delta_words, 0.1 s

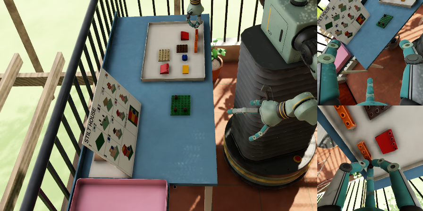R 101 1251 1682, 0 100 0, -48 0 88, 10, tips 0 -12 146, 11 6 147, -12 7 146. L 233 1053 823, -68 64 36, 49 2 87, 142, tips 0 82 147, 71 -41 147, -71 -41 147. Base. Camera 1332, -7 76 65, 100 9 0

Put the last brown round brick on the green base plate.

R left 12 up 1 near 71 tipaway 0 close 10t500515492i480489486m520489486 L right 0 tipaway 0 B500500500
